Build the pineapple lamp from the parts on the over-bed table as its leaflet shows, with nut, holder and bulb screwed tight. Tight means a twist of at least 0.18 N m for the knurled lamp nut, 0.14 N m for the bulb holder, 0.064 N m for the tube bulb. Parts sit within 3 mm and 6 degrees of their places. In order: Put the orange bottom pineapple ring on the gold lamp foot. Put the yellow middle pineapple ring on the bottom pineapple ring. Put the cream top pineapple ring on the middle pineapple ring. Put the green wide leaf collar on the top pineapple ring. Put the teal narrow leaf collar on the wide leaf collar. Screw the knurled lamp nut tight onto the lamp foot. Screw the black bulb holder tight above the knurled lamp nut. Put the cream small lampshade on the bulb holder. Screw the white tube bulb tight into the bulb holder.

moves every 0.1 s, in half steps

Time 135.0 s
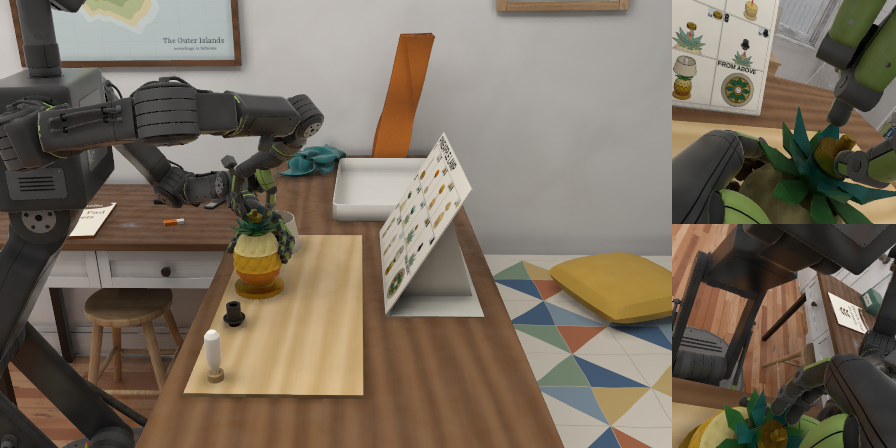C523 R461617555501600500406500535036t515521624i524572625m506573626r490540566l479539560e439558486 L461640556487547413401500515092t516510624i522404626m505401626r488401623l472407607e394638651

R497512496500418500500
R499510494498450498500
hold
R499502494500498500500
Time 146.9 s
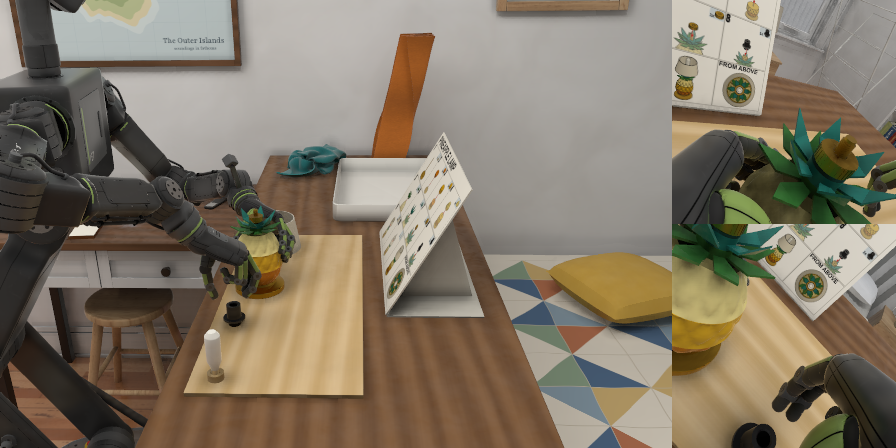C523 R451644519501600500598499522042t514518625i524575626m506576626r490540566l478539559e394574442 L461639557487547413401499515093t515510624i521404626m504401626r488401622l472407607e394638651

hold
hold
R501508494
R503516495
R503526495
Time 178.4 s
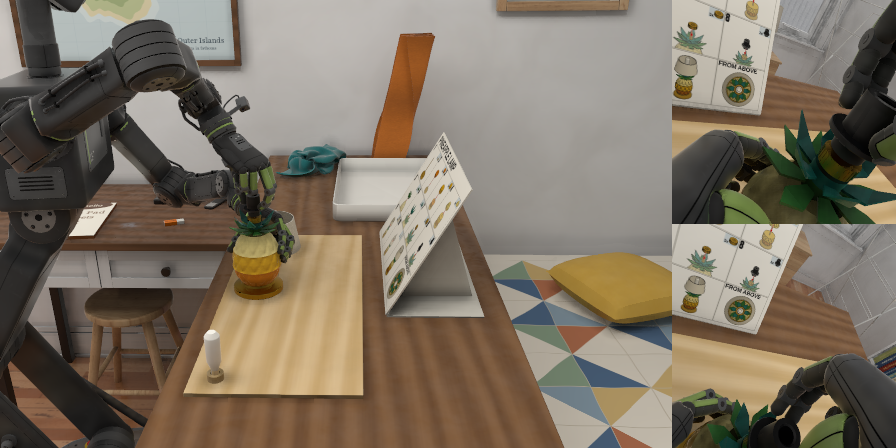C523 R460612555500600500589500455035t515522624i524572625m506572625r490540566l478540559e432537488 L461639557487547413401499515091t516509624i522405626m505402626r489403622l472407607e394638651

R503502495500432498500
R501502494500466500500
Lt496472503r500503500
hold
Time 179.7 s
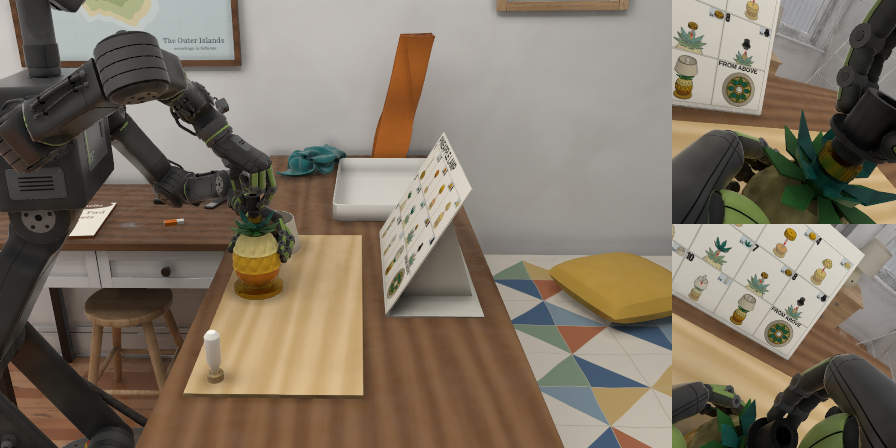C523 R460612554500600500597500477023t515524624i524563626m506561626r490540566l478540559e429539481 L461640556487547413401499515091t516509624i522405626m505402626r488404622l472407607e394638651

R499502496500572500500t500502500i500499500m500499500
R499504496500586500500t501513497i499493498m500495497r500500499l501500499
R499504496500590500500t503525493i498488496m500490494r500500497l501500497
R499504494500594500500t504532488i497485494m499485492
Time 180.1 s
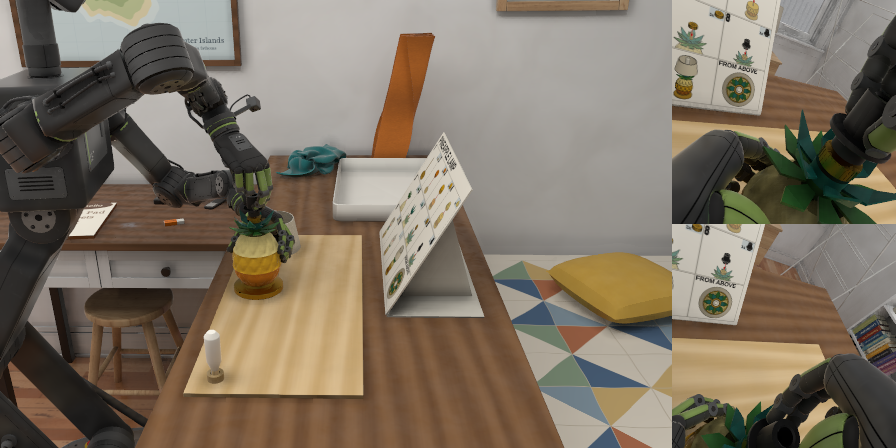C523 R460612554500600500568500426019t514526624i524561625m506560625r490540565l479540558e435538495 L461640557487547413401499515091t516510624i522405626m505402626r488403622l472407607e394638651

R499502494500592500500r500500497e516486615
R499502494500594502500t505531489i498485495m499485493r500500497l501500498e509482610
R499502494500594500500l501501498
R499502494500594500500r500500497l500500498
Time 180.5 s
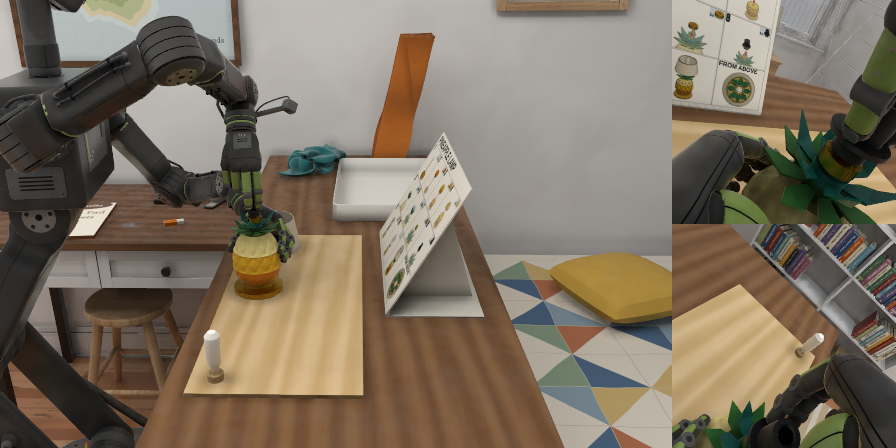C523 R459612555501600500505500400018t513527624i524560625m506560625r490540561l479540555e437537506 L461640557487547413401499515091t516510624i522405626m505402626r488403622l472407607e394638651

R499502494500592502500t506530489r500500497l500500498
R501502496500592502500
R501502496500592500500r500501497l500501498
R501504494500592500500
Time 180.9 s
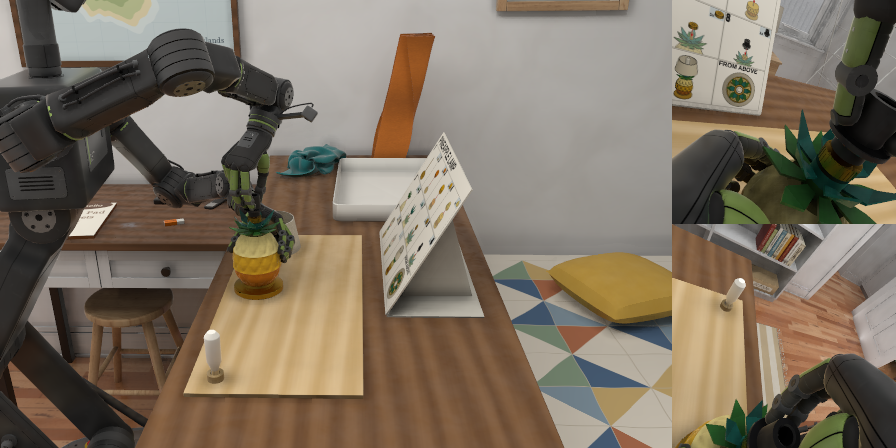C523 R459612555500600500440500420018t513527624i525560625m506560625r490540558l479540553e440542508 L461640557487547413401499515091t516510624i522405626m505402626r488403622l472407607e394638651

R503504493502592500500
R503504493502590500500t507530488r500501499l500501499
R503502491500580500500
R501502492500564500500t511530489m499483492r500501499l500501499
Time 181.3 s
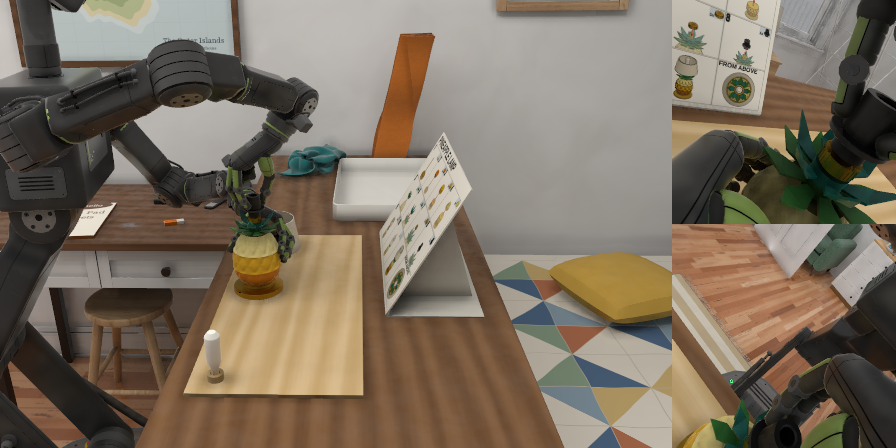C523 R459612555500600500404500473017t509528623i525559625m507561626r490541557l478541552e440545502 L461640556487547413401499515091t516510624i522405626m505402626r488403622l472407607e394638651

R501502494502538498500
R501502494502514498500t515530489m498482491r499502499
hold
Rt516530488i496486494
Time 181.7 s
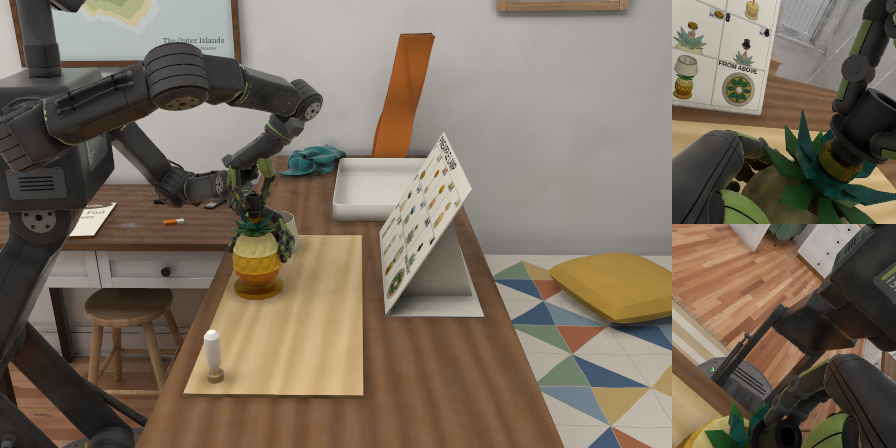C523 R459612555500600500401500489016t508528623i525559625m505561625r490543556l478542551e440546499 L461640557487547413401499515091t516510624i522405626m505402626r488403622l472407607e394638651

R501502494500504498500
R501502494500520498500t517530488m501484492
R501502492502534500500 Lm499510500r500505501
R501502492502526500500
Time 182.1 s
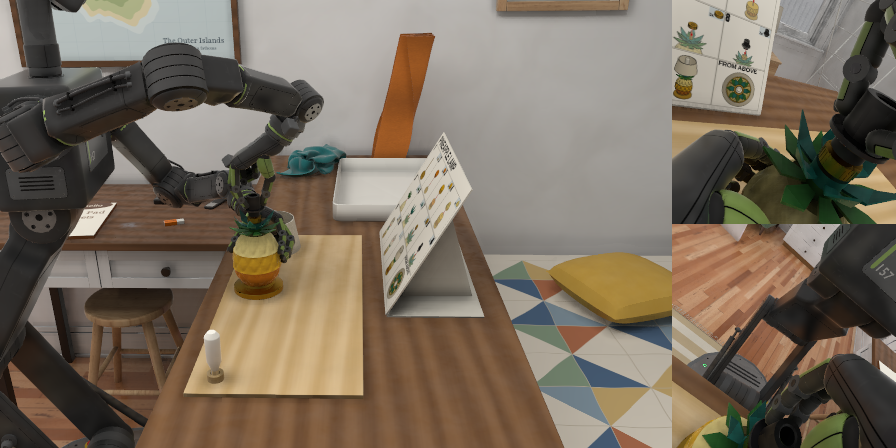C523 R459612555500600500400500501017t510528623i525560625m506561625r490543556l478542551e439546497 L461640556487547413401499515091t516510624i522405626m505402626r488403622l472407607e394638651

R503502491500512498500
Rt518530488i496484493
hold
R501502492502504498500
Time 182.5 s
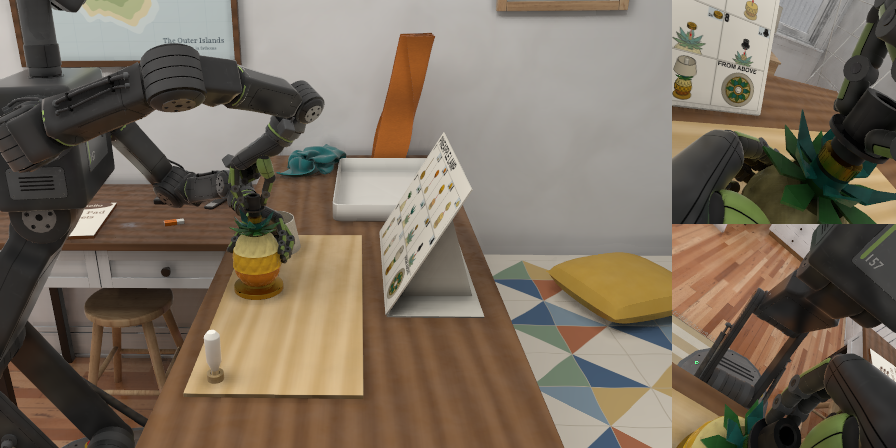C523 R459612555500600500400500506017t509528623i524560625m506561625r490543556l478542551e439546496 L461640556486547413401499515091t516510624i522405626m505402626r488403622l472407607e394638651

R503502491502520498500t519530487m499483491
R503502491500536500500e499488518
R503502491500544500500t520531488i496483493
R501502494500546498500
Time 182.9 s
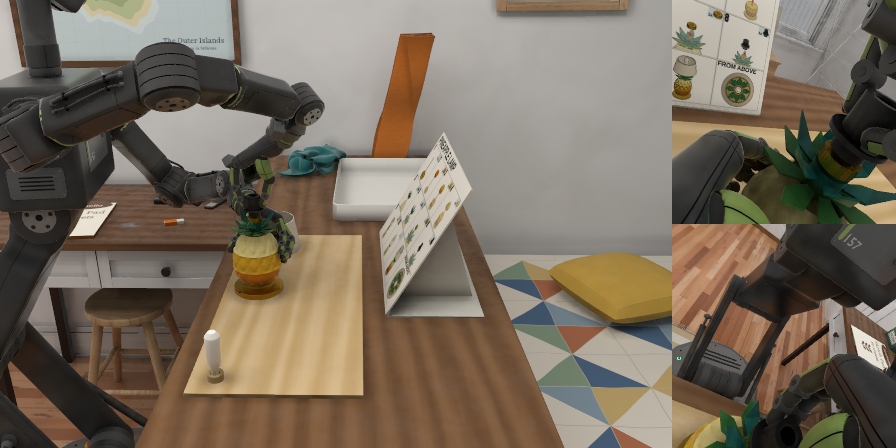C523 R459612555499600500403500526016t520529624i524559625m506562625r490543556l478542551e437545492 L461640556486547413401499515091t516510624i522405626m505402626r488403622l472407607e394638651

R503502495502546498500t508528489i497485494m499481491
R508500497502542498500t489511495i499492496m500487494
R510500496502528498500t488504499i500493497 Lt494471503r501504500
Rt489507498i499490497m500485494e508496525
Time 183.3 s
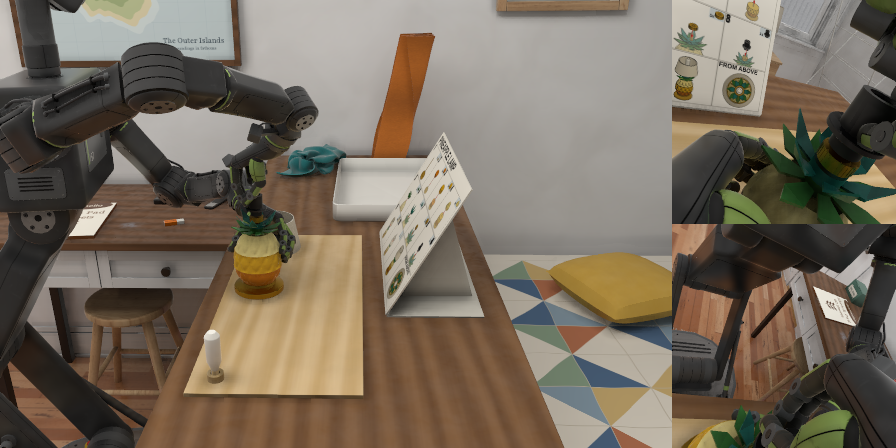C523 R458612555499600500414499552000t529549617i522553623m506558624r490543556l478542551e435544486 L461639556487547413401499514091t517509624i521404626m504401626r488403622l472407607e394638651

Rt490508497
Rt490509496i499489496m499484493
R507504495t493509497i499489496m501484493
R507504493t492501500i500496498m501490495r500499502l500499501
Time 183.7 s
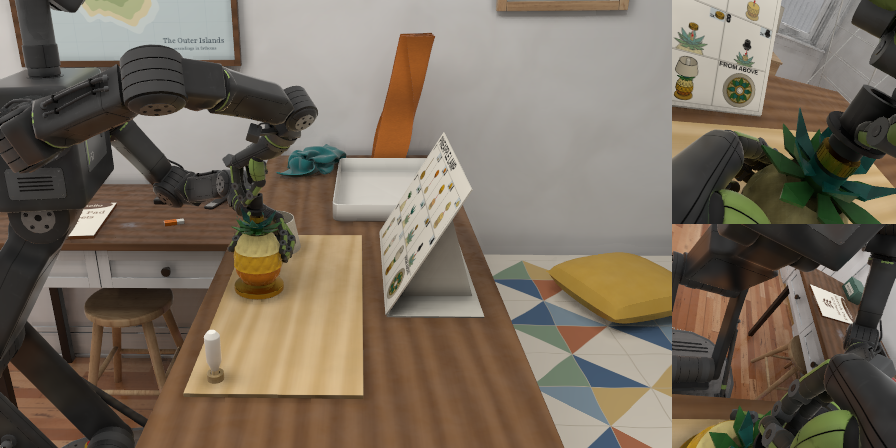C523 R458612555499600501415499552000t529549618i523552624m505557625r490543556l478542551e435545486 L461639557487547413401499515091t517509624i521404626m504401626r488403622l472407607e394638651

R506502491t490485505i501509501m501505499r500499504l501499503 Lt492471503m501511500r501505501
R506502489t489474507i501517502m500512500r501497507l501498507
R504502489t490474506i501514501m501513500r500498508l501498506
R503502493500498498500t489478504i500512501m501511500
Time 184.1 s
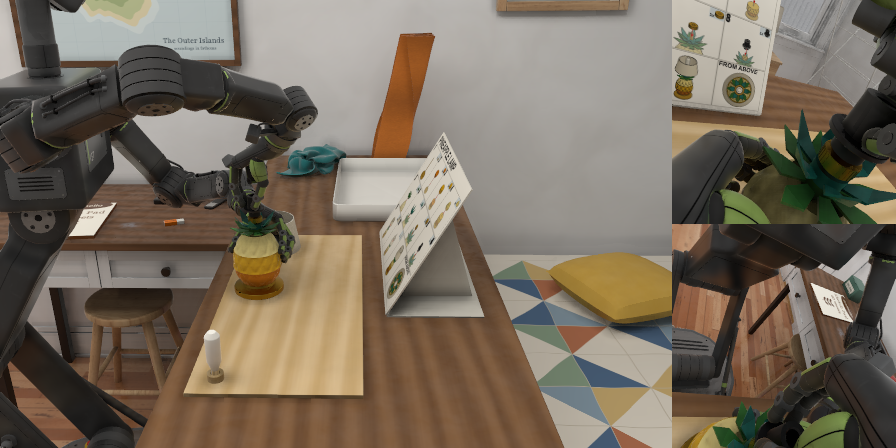C523 R459612554500600501415500553023t521528624i524566625m506568625r490540563l479540557e434545485 L461640556487547413401499514090t515509624i522405626m505402626r488403622l472407607e394638651

R499502496500496498500t492491500m501506500l500499502
R498502500500492500500t495497500m500502500l500500502
R500502502500484500500t499501500m500499500r500500501
R502502502500468500500
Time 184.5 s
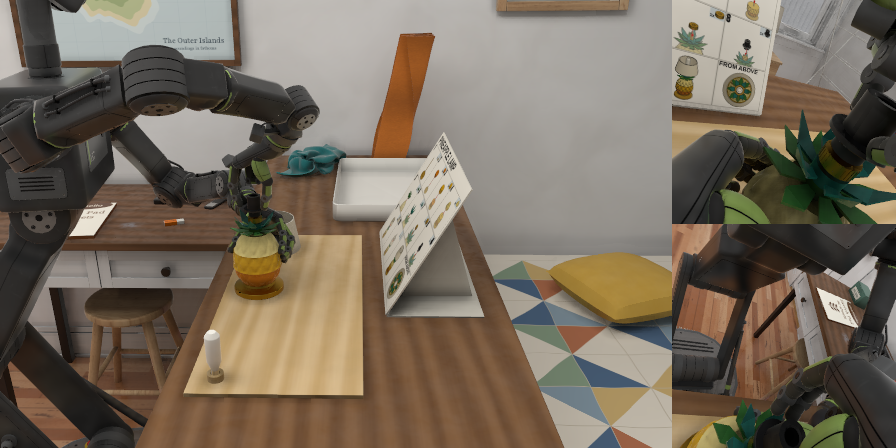C523 R459612554500600500412500547037t514520625i524572626m506574625r490540566l478539560e435545486 L461640556487547413401499514091t515509624i522405626m505402626r488403622l472407607e394638651

R505502503500450498500m500499500
R500502500500426498500
R498502498500408500500
R499502496500410500500
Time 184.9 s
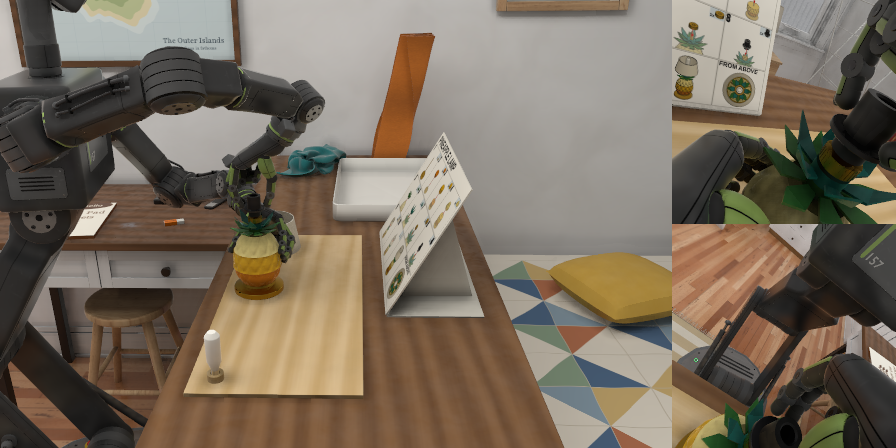C523 R460612555500600501400500497036t515521625i524572626m507573625r490540566l478539560e440547497 L461640557487547413401499515090t515509624i522405626m505402626r488403622l472407607e394638651

R499502494500422498500e514490589
R497502494498452498500
hold
R499502494500498500500
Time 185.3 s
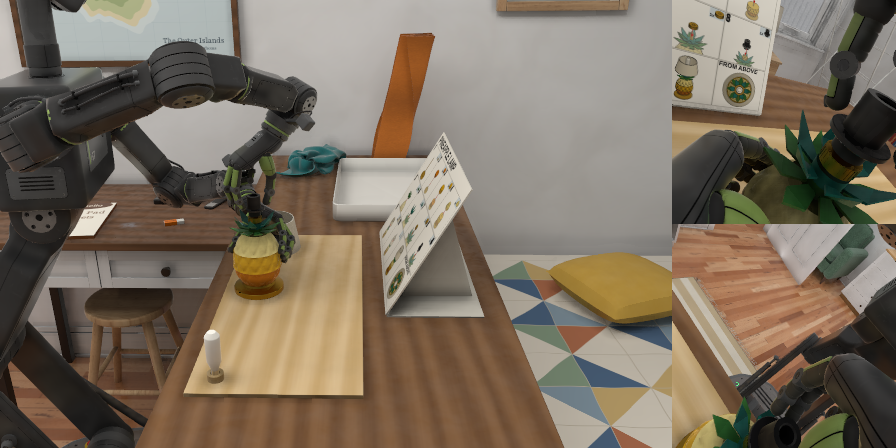C523 R459612555500600500408500460036t515521625i524572626m506573625r490540566l478539560e440546503 L461640557487547413401499515091t515509624i522405626m505402626r489403622l472407607e394638651

R501502494 Lt496471503r500504500
hold
Rt500506500i500494500m500495500
R497502496
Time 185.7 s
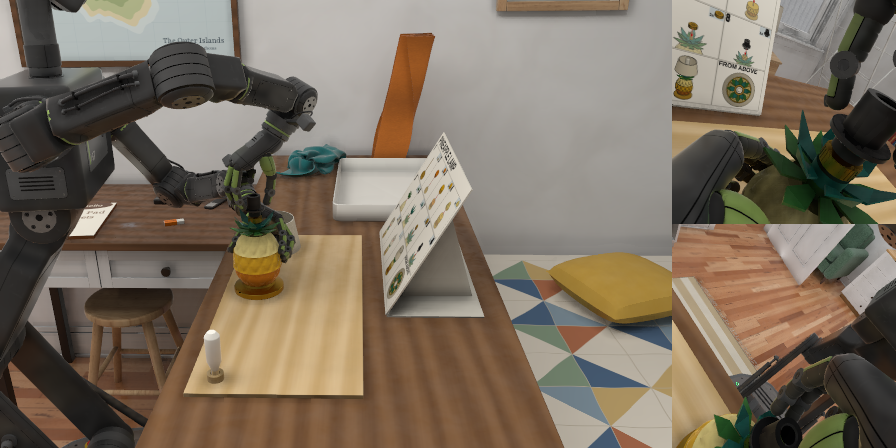C523 R460612555500600500408501460036t515521625i524572626m506573625r490540566l478539560e440546503 L461640557487547413401499515091t515510624i522405626m505402626r488403622l472407607e394638651

R495502495t500506500i500494500m500495500
Rt500506500i500493500m500495500
Rt500501500i500494500m500495500
Rt500501499i500493499m500495500
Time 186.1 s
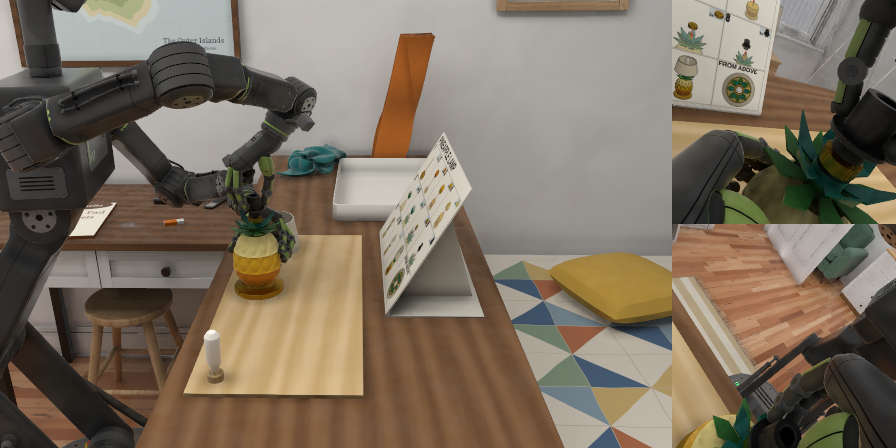C523 R459612555500600500408501460023t515526625i524563626m506565625r490540566l478539560e440546503 L461640557486547413401499515091t515510624i522405626m505402626r488403622l472407607e394638651

Ri500498499m500495500
Rm500495500
R499502496500504500500t500504499i499498499m500499499 Lt497471504m499510500r500505501
R501502494500520500500t501515496i499492498m499495497r500501498l501500498
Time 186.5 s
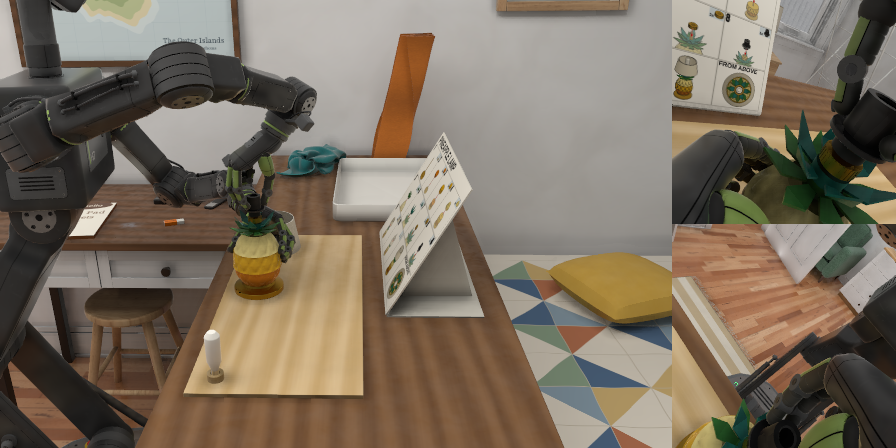C523 R459612555500600500407500463022t515525624i524561625m507562626r490540566l478539560e440546503 L461640557487547413401499515092t515510624i522405626m505402626r488403622l472407607e394638651

R501504492500538500500t502526492i498487496m499490495r500500497
R500504490500546500500t504533488i497484494m499485493l501500497
R498504490500548500500t506532488r500500497
R499504492500548500500t509532489m499484493r500500497l501500497
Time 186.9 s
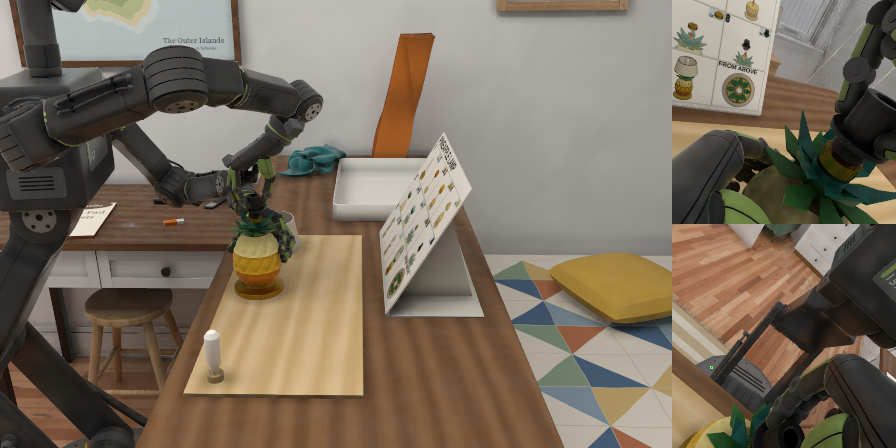C523 R459612554500600500400500496017t509527624i523558625m506563625r490540563l479539557e440547497 L461639557487547413401499515092t515510624i522405626m505402626r488403622l472407607e394638651

R499504494500546500500t511532488i498488495
R499504494500530500500t513532488r500500497l500500498
Rt515531488i498489496m500483492l500500498
Rt517531488r500501497l500500498
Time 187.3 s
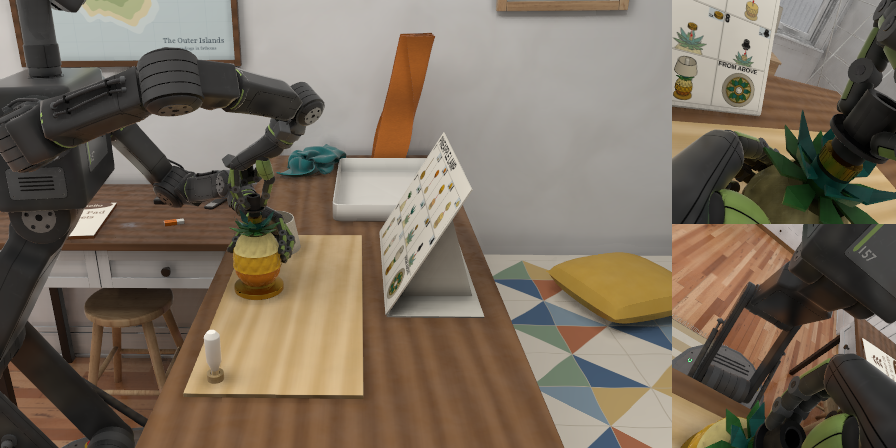C523 R459612554500600500401500513016t507528623i524557624m507563625r490540560l479539554e438547493 L461639557486547413401499515092t515510624i522405626m505402626r488403622l472407607e394638651

hold
R499504496t513523493i498492497m498486494
R500504498500494498500t504508499i499497499m499495499r500500501
R498502502500486498500t499499500i500501500m499501500r500499501l500500501 Lt498471504m500510500r500504500
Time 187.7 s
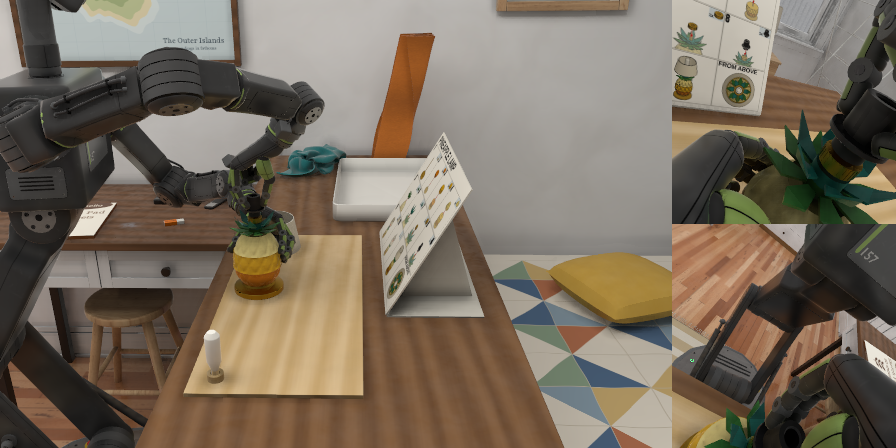C523 R459612554500600500400500510018t507527624i524557625m507563625r490540559l479539553e439547494 L461639557487547413401499515092t515510624i522405626m505402626r488403622l472407607e394638651

R499502504500484500500t499497500i500503500m500503500
R500500502502484500500t499496499i500505500m500505500
R500494500502486500500t503489500i501517500m500514500r500500503l500500502
R500486498500490498500t506491501i500517500m500511500l501499503
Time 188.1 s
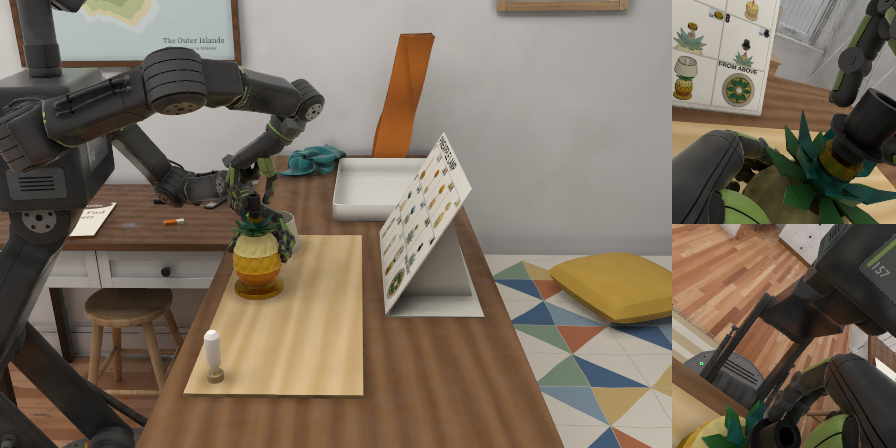C523 R459611555500600500400500499035t508520624i525569625m507573625r490540561l478539555e439547496 L461640557487547413401500515092t515510624i522405626m505402626r488404622l472407607e394638651

R497480496500492498500t507495501i499513500m500506500r500500503
R497478496500494500500i499503500r500500502l501499502
R499486496r500500502l500500502
Rt501501500r500500502
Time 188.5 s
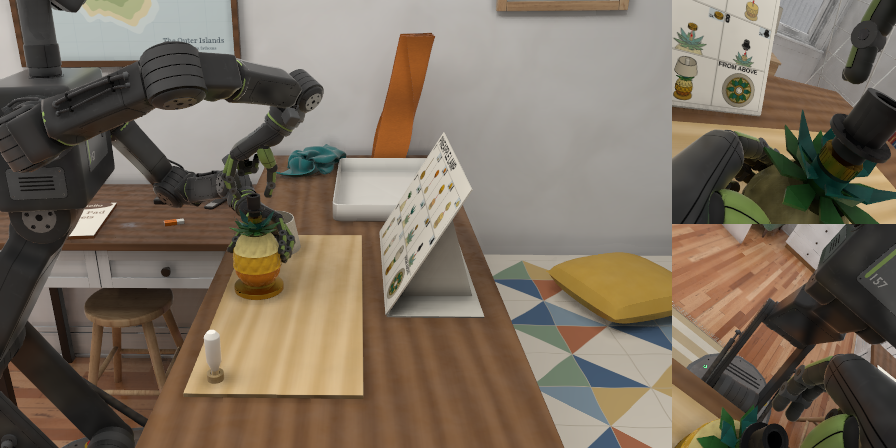C523 R459607555500600500400500496043t514517624i524576625m507576625r490540564l479538558e439545497 L461640557487547413401500515092t515510624i522405626m505402626r488404622l472407607e394638651

Rt501501500r500500502
Rl500500501
Rr500501501
Rr500501501l500501501
hold
R497504496
hold
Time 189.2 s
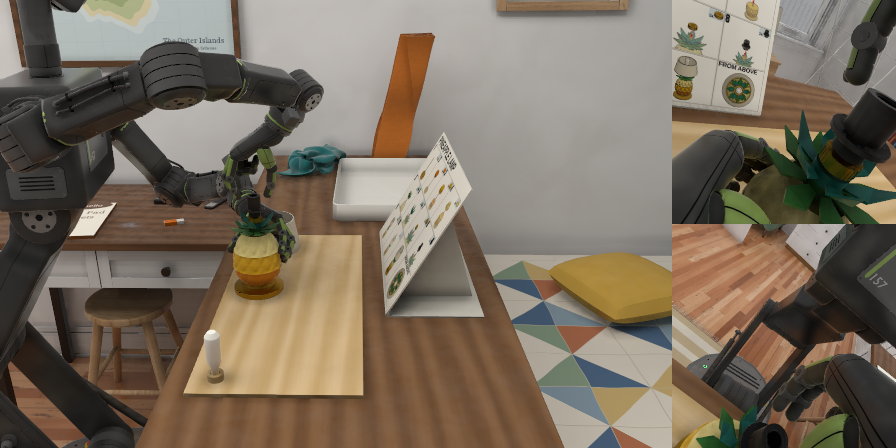C523 R459608555500600500400500496042t515518624i524575625m507576625r490540566l478539559e439545497 L461640557487547413401500515092t515510624i522405626m505402626r488404622l472407607e394638651

hold
hold
R499494494 Lt499486503i499511501m500505500r500502500
R499486492500496500500 Lt500499500i500500501m500501500r500500501
R497478480500484500500e502480544 Lt500502499i500498500m500498500r500498500l500498499
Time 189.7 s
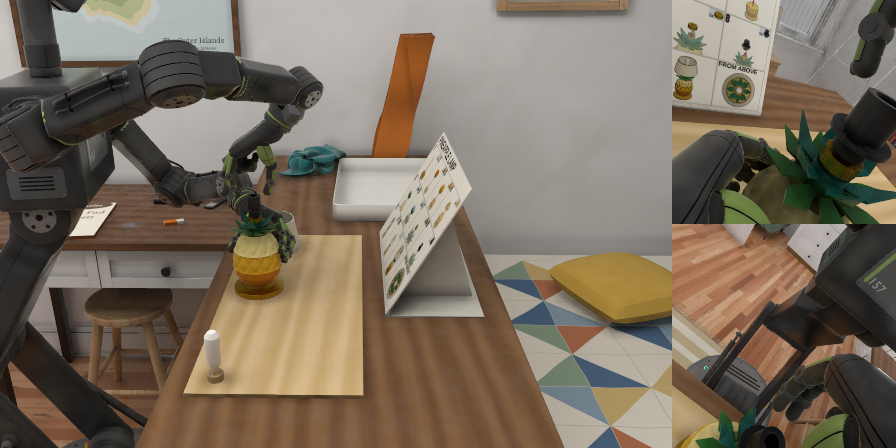C523 R459606554500600500400500493042t515518624i524575625m507576625r490540566l478539559e439544497 L461640557487547413401500515094t516511623i522403626m505401626r488403622l472407607e394638651

R496478464500468500500e501480538 Lt499504498i500496500m500496500r500496500l500496498
R491490439500444498500e499482527 Lt499510495i500489497m500486496r500484496l500488494
R490506419500422498500e498488513 L498500498t503517490i499482491m499481491r500481493l500479486
R489524402500406500500e497494496 L499496508t501511493i499486492m499485492
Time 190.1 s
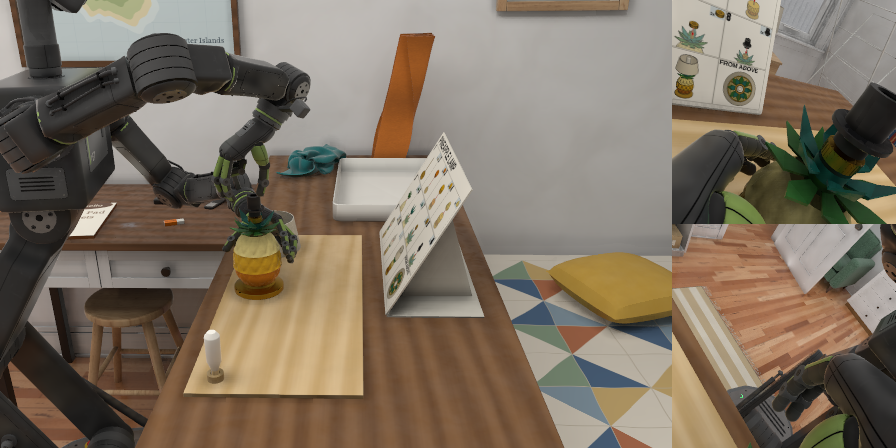C523 R458604543501600500410501457042t515518624i524575625m507576625r490540566l478539559e436542492 L461640557487547413401500515096t516520619i522393623m505389623r488389619l472395601e393639651

R490536396500400500500e490484490 L504492522t497505497i499488493m499492495r500491495l500488491
R490544394498398498500e480478481 L505486538t498499500i500494497l500497498
R487546393498394498500e475488464 L505482554502500500500t499500500l500499500
R487546391498392498500e468502445 L505480564508500499500r500499499
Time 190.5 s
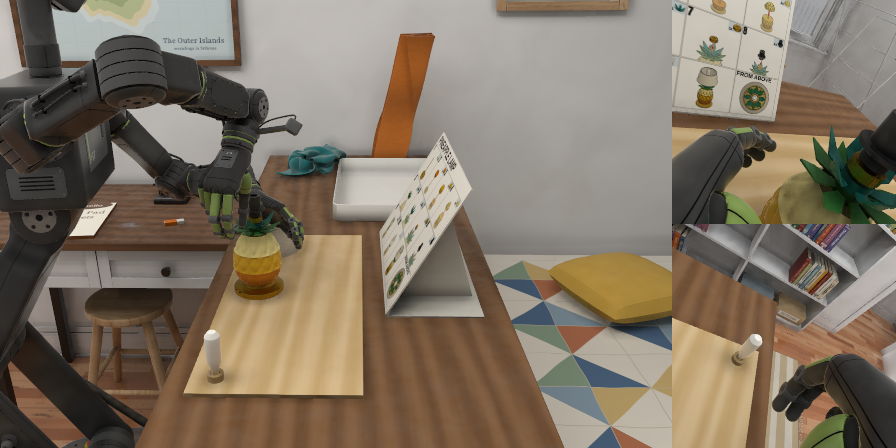C523 R455613519500600501475501403042t515518624i524575625m507576625r490540566l478539559e428541478 L462637567488548413401500514096t515526615i521381616m504381618r488381614l472384593e393635658

R489546390500394500500e454518425 L505482572516500497500t500500499
R490548388500396500500e436536412 L500488579526500497500t500499500
R491546392500400498500e414548405 L496494582536498496500
R492538408499416496500 L495496574538498495500
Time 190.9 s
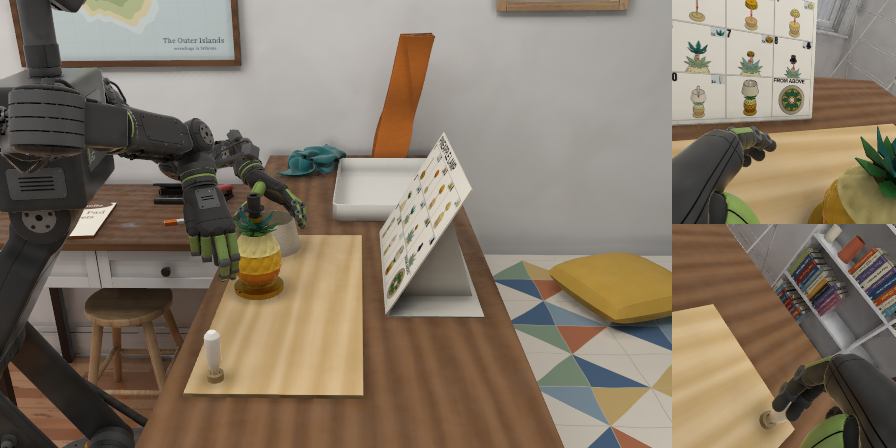C523 R452622497500600501548501412042t515518624i524575625m507576625r490540566l478539559e407553451 L463634586491565425401500512096t515525615i521381616m504381618r488380614l472385594e393627671

R493530424500432498500 L495498562536498496500
R494528434500438498500 L496504556534498498500t500501500
R495528438500438498500 L497504553534498498500
R493528436500438498500e400590485 L495502552534498498500
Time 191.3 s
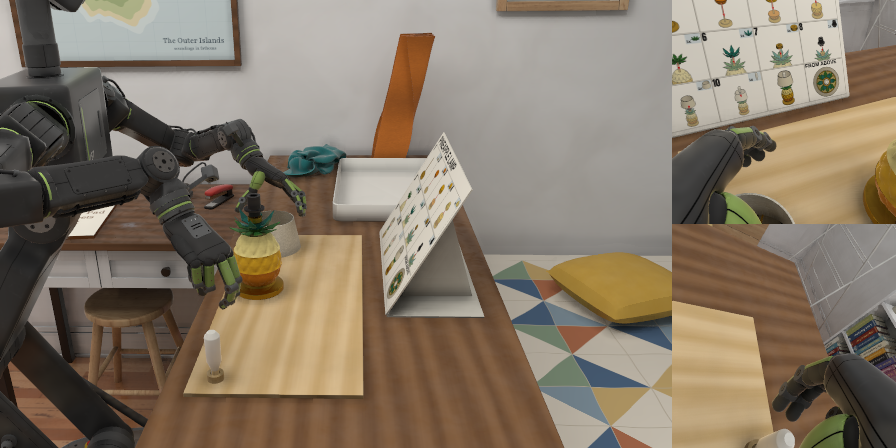C523 R451628484500600500583500444042t515518624i524575625m507576625r490540566l478539559e379576438 L462635600494582443400500510096t515525615i521381616m504381618r488380614l472385594e393619678

R493528434502440498500e406556498 L495502550532498496500
R493522446500452500500e443514502 L496504537524498498500
R496516464500466500500e474500501 L498504523516500499500
R500508480500484498500 L500504510510500500500
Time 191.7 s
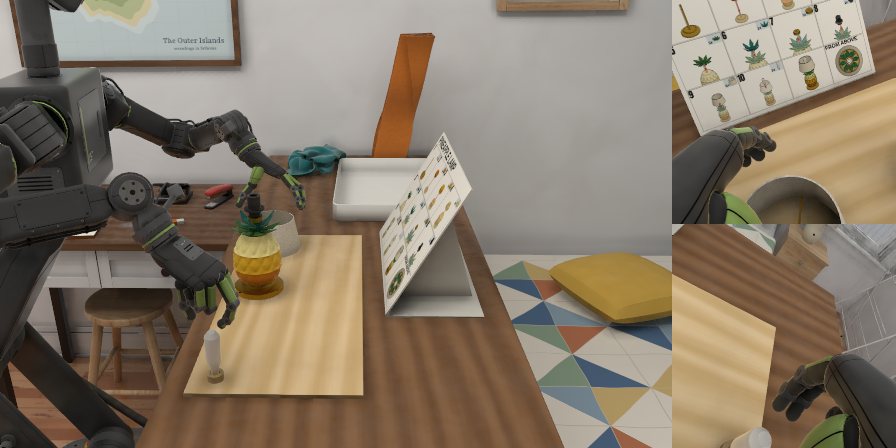C523 R450632475500600500596500472042t515518624i524575625m507576625r490540566l478539559e359587439 L462635608496590457400500509096t515525615i521381616m504381618r488380614l472385594e393614682

R500506490500496500500
hold
hold
L499508494
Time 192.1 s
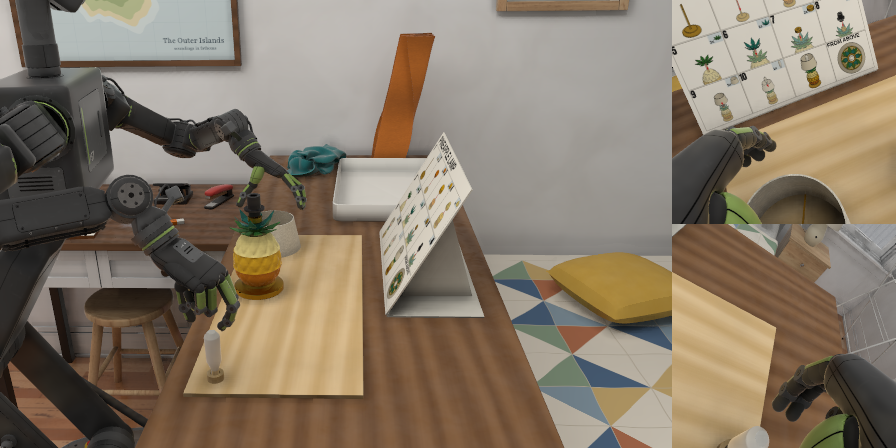C523 R450632475501600500596499473042t515518624i524575625m507576625r490540566l478539559e358587439 L462635609496591458400500508096t515525615i521381616m504381618r488380614l472385594e394614682

L497516494
L497530496
L497540496
L497542496
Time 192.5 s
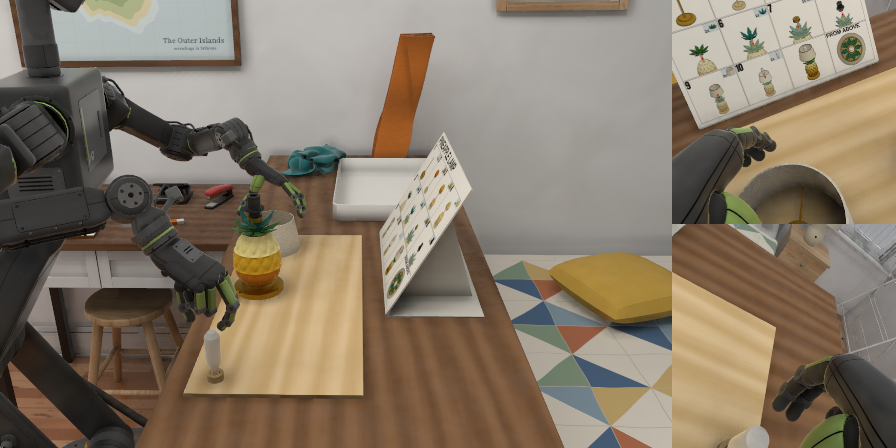C523 R450632475501600500596499472042t515518624i524575625m507576625r490540566l478539559e358588439 L462641609496591458400500509096t515525615i521381616m504381618r488380614l472385594e392616682

L497538496e460494527
L499526496
L499514496
hold
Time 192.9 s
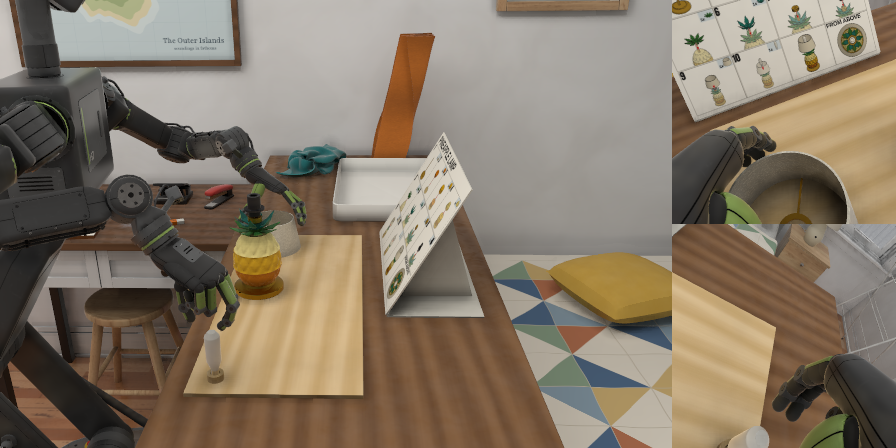C523 R450632475501600500596499472042t515518624i524575625m507576625r490540566l478539559e358588439 L462646609496591458400500508096t515525615i521381616m504381618r488380614l472385594e390617682

L497504494
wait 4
L499504494
L499504492
L497504492
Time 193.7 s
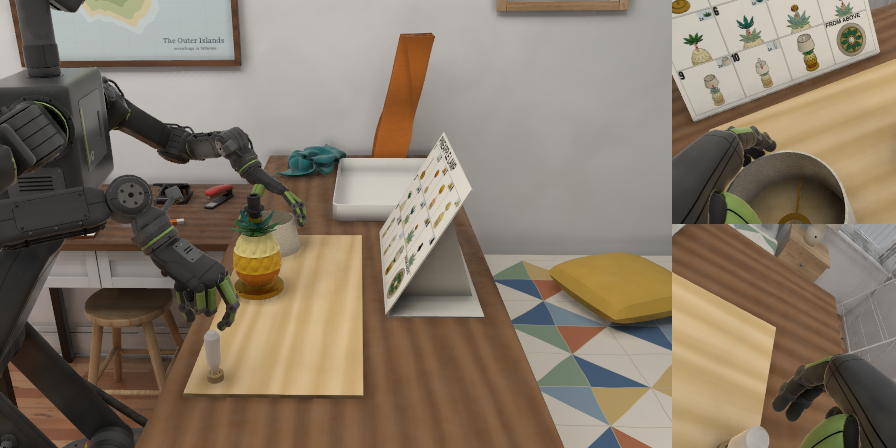C523 R450632475501600500596499472042t515518624i524575625m507576625r490540566l478539559e358588439 L462646608496591458400500508096t515525615i521381616m504381618r488380614l472385594e390618682

hold
hold
L498502498t500499501i500504502m500503502r500502502l500502502
L498502500t500490507i500513508m500512508r500512508l500511508
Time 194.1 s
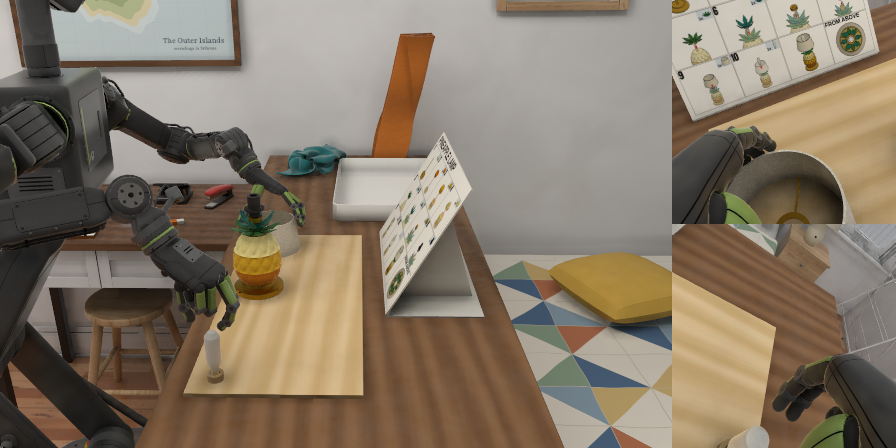C523 R450632475501600500596499472042t515518624i524575625m507576625r490540566l478539559e358588439 L461646608496591458400500508096t515525615i521382617m504381618r488380614l472385594e390618682

L500502500t500488507m500512507
Li500513506m500513505r500514506l500510507
Lt500486504i499501500m500514502r500514502l500509505
Lt500497501m500506500r500513500l500507504
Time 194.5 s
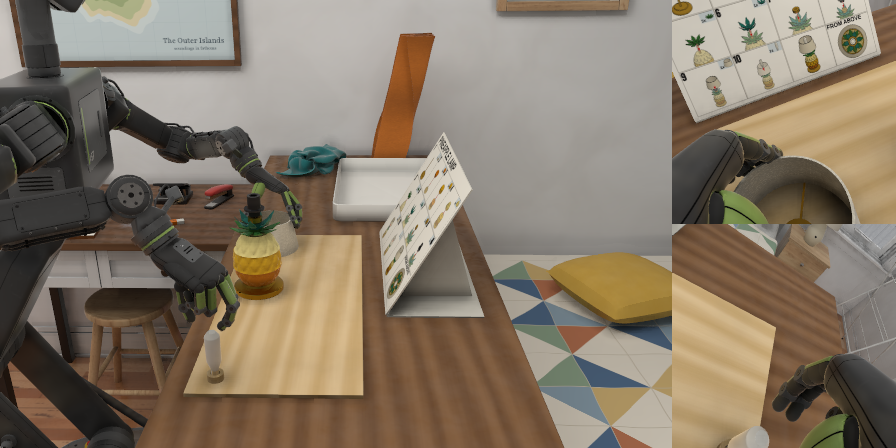C523 R450632475501600500596499472042t515518624i524575625m507576625r490540566l478539559e358588439 L462646609497591458400501508096t515517621i522392623m504396625r488397622l472398603e390617682

Lt500491503i499504502m500497500r500502500l500502501
Lt500487504i499508503m500498500
Lt500483505i500509503m500500501r500498500
Lt500485504i500507502m500503500r500502501
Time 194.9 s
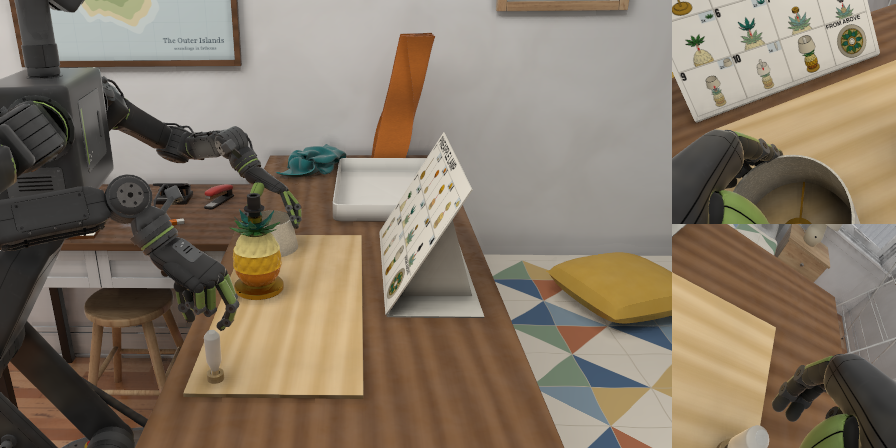C523 R450632475501600500596499472042t515518624i524575625m507576625r490540566l478539559e358588439 L461646609497591458400501508096t515515622i522392623m504393625r488397621l472400604e390617682

Li499508503
Lr500503501
Li499506502
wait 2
L499502496
L499492494
L500474490
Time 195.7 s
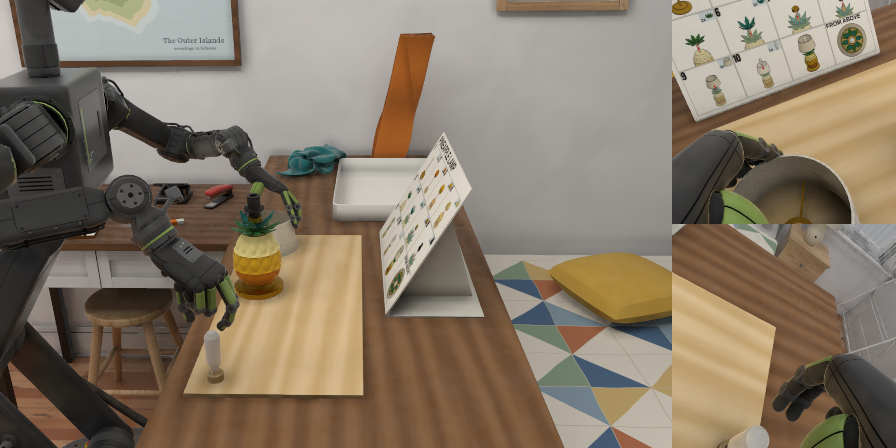C523 R450632475501600500596499472042t515518624i524575625m507576625r490540566l478539559e358588439 L461645609496591458400500508096t515515622i522393624m504394625r487397622l472400604e390617682

L499456482
L499436472t499487503
L499424460
L499416449
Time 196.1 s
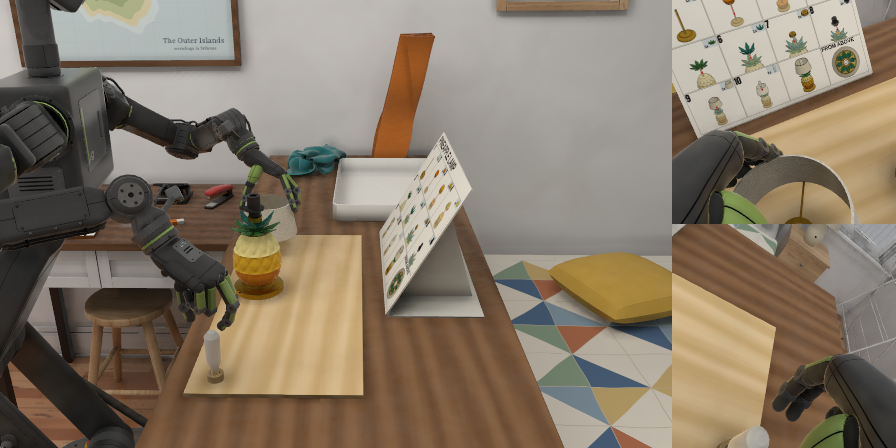C523 R450632475501600500596499472042t515518624i524575625m507576625r490540566l478539559e358588439 L461632604497591458400500508096t515514622i522393624m504394625r487397622l472400604e398614679

L498412443
L497410440
L498412441e537456491
L500412441e537452489
